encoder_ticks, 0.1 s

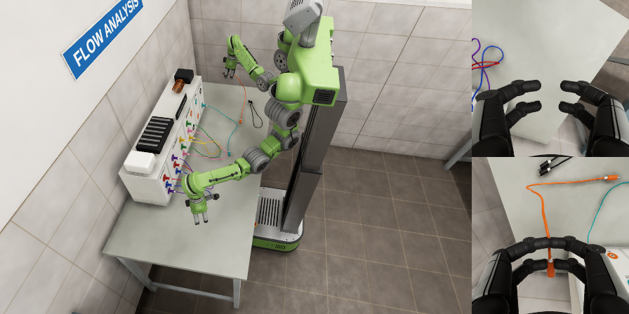R joints 40 -14 77 54 130 136 1, 438 -492 236, 14 -11 -98, 4 99 -11, 0, tips 19 -5 130, 18 4 130, -18 11 129, -18 -11 129. L joints 46 -15 75 51 122 145 10, 375 496 193, 0 0 -100, -40 92 0, 26, tips 18 21 131, 18 -21 130, -18 -21 131, -18 21 131. Torso joints 847. Base. Camera 125 1012 1284, 11 -62 -78, -98 -18 0
2501,1894,2923,2661,3522,3592,2060,0,19,-5,130,18,4,130,-18,11,129,-18,-11,129,2569,1882,2896,2632,3440,3700,2159,26,18,21,131,18,-21,130,-18,-21,131,-18,21,131,847,0,0,2048

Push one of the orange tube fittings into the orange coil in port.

2516,1852,2919,2801,3578,3516,2116,0,18,20,105,18,-33,89,-18,-26,94,-18,25,94,2569,1883,2896,2632,3440,3700,2160,26,18,21,131,18,-21,130,-18,-21,131,-18,21,131,847,0,0,2048
